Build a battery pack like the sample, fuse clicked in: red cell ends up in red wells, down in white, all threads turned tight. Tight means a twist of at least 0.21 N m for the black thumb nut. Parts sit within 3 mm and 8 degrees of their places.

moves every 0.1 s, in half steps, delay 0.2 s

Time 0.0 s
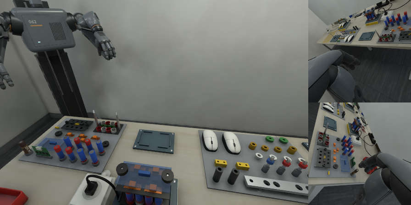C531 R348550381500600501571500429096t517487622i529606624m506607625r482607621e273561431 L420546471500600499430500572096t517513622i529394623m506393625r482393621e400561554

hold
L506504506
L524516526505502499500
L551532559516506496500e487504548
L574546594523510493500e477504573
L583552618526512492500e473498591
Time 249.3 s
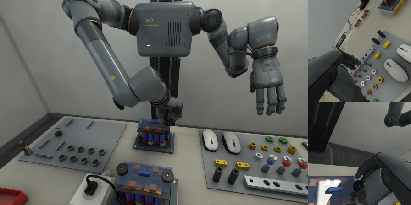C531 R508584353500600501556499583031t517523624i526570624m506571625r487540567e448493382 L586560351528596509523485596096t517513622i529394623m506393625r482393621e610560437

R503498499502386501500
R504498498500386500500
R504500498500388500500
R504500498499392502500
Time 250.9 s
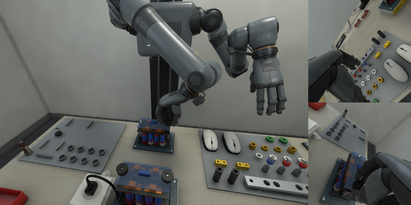C531 R509584352499600502409498541023t517527624i525566624m506566625r487540567e474489384 L586560351528596509523485596096t517513622i529394623m506393625r482393621e610560437

R499500502499510497500t500505499i500500499m500499499
R500502500499530497500t501512498i500498499m500497498r500500498
R500502500500558500500t501514497i500497499m500494498r500500497
R499502502500588500500
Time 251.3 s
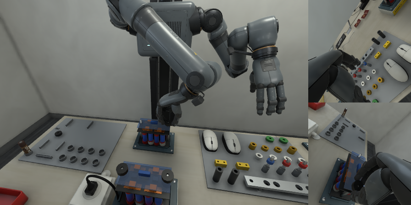C531 R508584353500600501412499547022t516526623i525564624m506565624r487540567e473490384 L586560351528596509523485596096t517513622i529394623m506393625r482393621e610560437

R498500503500606500500t502512497i500495499m500493498r500500497
R498500503501610498500t502513497i500494499r500500497
R499502502501612498500t502515496i499493498m500492497
R499502502501614498500r500500497
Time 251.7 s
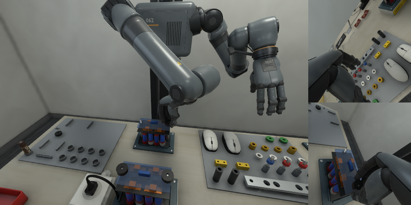C531 R509584353499600501460499592020t516528623i525564624m506564624r487540563e464498382 L586560351527596509523485596096t517513622i529394623m506393625r482393621e610560437

R499502502500614500500e405486503
R499502502500614500500i500494498r500500497
R499500502501614498500
R500500500499614497500
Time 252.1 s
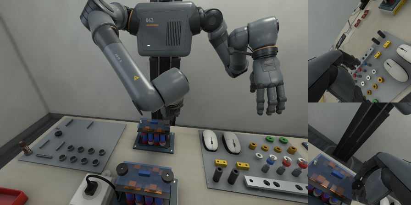C531 R509584353499600501544499590020t516528623i525564624m506564624r487540560e445496383 L586560351527596509523485596096t517513622i529394623m506393625r482393621e610560437

R500502500498614499500r500501498
R502500501498614499500
R502500501498614499500
R502500501498614499500r500502499
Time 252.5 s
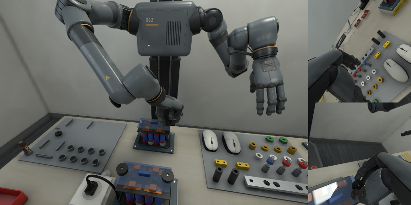C531 R509585353499600502597500525020t516528623i525564624m506564624r487541557e426489389 L586560351528596509523485596096t517513622i529394623m506393625r482393621e610560437

R504500500500614500500
R504500500501612498500e589402495
R503500499498612499500
R501500498498614503500
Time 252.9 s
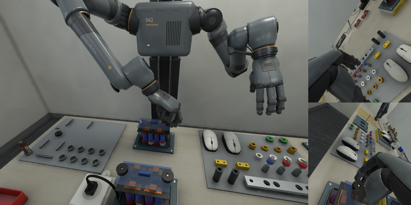C531 R509585353500600503582502443020t516528623i525564624m506564624r486543556e434471390 L585560351528596509523485596096t517513622i529394623m506393625r482393621e610560437

R499500497500614504500
R498500496498610503500e598486501
R498500496496610502500e532536482
R496500500499612502500e495576466
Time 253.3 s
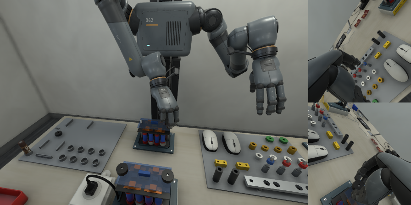C531 R509585353501600503511502401020t516527623i525563624m506563624r486543556e459461391 L586560351528596509523485596096t517513622i529394623m506393625r482393621e610560437

R496500500502610504500
R497502501502600504500
R499502502501578503500
R499500502501540503500
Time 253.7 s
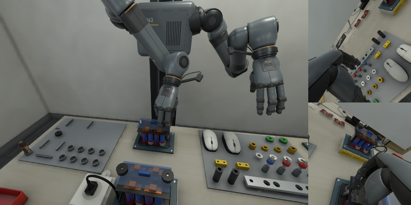C531 R509585352501600501434502425020t516527623i525563624m506563624r486543556e462475385 L586560351528596509522485596096t517513622i529394623m506393625r482393621e610560437

R498500499500512500500
Rt503514497i500496499m500494498
Rt503515496i500495499
Rt503514497i500496499
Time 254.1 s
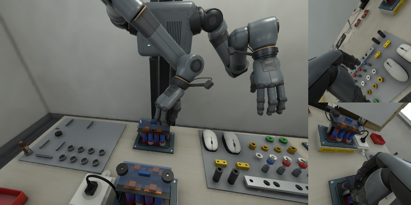C531 R509585352501600501416501445020t516527623i525563624m506563624r486543556e463477385 L586560351528596509522485596096t517513622i529394623m506393625r482393621e610560437

Rt501506499i500498500m500497499
Rt499500500i500500499m500501500
Rt500499500i500501500
Rt500499500i500502500m500502500
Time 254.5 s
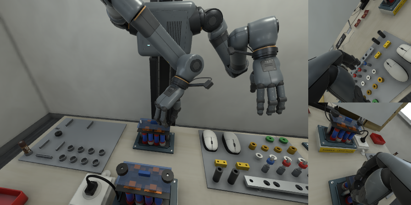C531 R509585352500600501416501445021t516526624i525564624m506564624r486543556e463477385 L586560351527596509523485596096t517513622i529394623m506393625r482393621e610560437

R499500502t500498500i500503501m500503500
Rt500497500i500504500m500504500
R500500500t500497499
Rt500499500m500503500r500499501
Ri500502500r500499505
